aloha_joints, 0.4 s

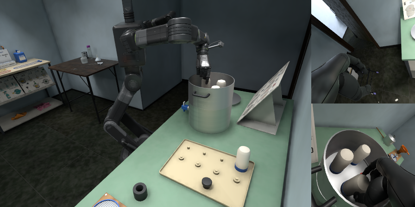R joints 107 46 -117 111 82 -106 158, 404 -303 243, 0 0 -100, -10 -100 0, 28, tips 16 18 124, 15 75 125, 7 45 63, -10 42 56, -22 41 52. L joints 66 83 -50 130 72 -78 47, 385 332 339, 0 0 -100, -100 0 0, 26, tips 15 -26 124, 24 -67 125, 6 -67 125, -10 -41 66, -21 -39 60. Torso joints 367. Base. Camera 144 -1261 641, -3 88 -48, 100 -2 -8
[1.153, 1.452, -0.870, 2.272, 1.252, -1.366, 0.815, 0.27, 0.015, -0.026, 0.124, 0.024, -0.067, 0.125, 0.006, -0.067, 0.125, -0.010, -0.041, 0.066, -0.021, -0.039, 0.060, 1.866, 0.795, -2.041, 1.942, 1.432, -1.858, 2.756, 0.29, 0.016, 0.018, 0.124, 0.015, 0.075, 0.125, 0.007, 0.045, 0.063, -0.010, 0.042, 0.056, -0.022, 0.041, 0.052, 0.367, 0.000, 0.000, 0.000]

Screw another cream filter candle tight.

[1.156, 1.452, -0.868, 2.271, 1.255, -1.369, 0.813, 0.27, 0.015, -0.026, 0.124, 0.024, -0.068, 0.125, 0.006, -0.067, 0.125, -0.010, -0.041, 0.066, -0.021, -0.039, 0.059, 1.889, 0.774, -2.071, 1.909, 1.492, -1.850, 2.811, 0.32, 0.015, 0.015, 0.125, 0.015, 0.078, 0.126, 0.007, 0.044, 0.063, -0.011, 0.042, 0.056, -0.021, 0.041, 0.052, 0.366, 0.000, 0.000, 0.000]
